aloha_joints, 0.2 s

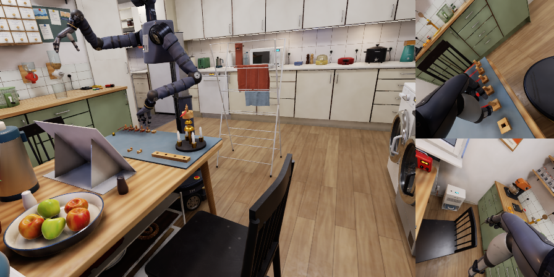R joints 85 19 -57 90 50 -103 54, 608 -59 1314, 0 0 -100, 100 1 0, 96, tips 15 -12 123, 21 106 124, 4 106 125, -13 107 122, -28 104 102. L joints -31 18 6 109 54 -63 -70, 268 238 817, 0 0 -100, -52 86 1, 7, tips 15 -32 125, 16 -62 125, 6 -44 74, -10 -41 66, -21 -39 60. Torso joints 866. Base. Camera 681 1790 1270, -46 -82 -35, -86 51 -7
[-0.540, 0.322, 0.104, 1.911, 0.944, -1.096, -1.222, 0.07, 0.015, -0.032, 0.125, 0.016, -0.062, 0.125, 0.006, -0.044, 0.074, -0.010, -0.041, 0.066, -0.021, -0.039, 0.060, 1.481, 0.324, -0.990, 1.573, 0.864, -1.800, 0.947, 1.00, 0.015, -0.012, 0.123, 0.021, 0.106, 0.124, 0.004, 0.106, 0.125, -0.013, 0.107, 0.122, -0.028, 0.104, 0.102, 0.866, 0.000, 0.000, 0.000]

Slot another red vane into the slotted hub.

[-0.529, 0.315, 0.095, 1.869, 0.946, -1.070, -1.246, 0.00, 0.015, -0.037, 0.125, 0.016, -0.058, 0.125, 0.006, -0.044, 0.074, -0.010, -0.041, 0.065, -0.021, -0.039, 0.060, 1.481, 0.324, -0.990, 1.573, 0.864, -1.800, 0.947, 1.00, 0.015, -0.012, 0.123, 0.021, 0.106, 0.124, 0.004, 0.106, 0.125, -0.013, 0.107, 0.122, -0.028, 0.104, 0.102, 0.866, 0.000, 0.000, 0.000]
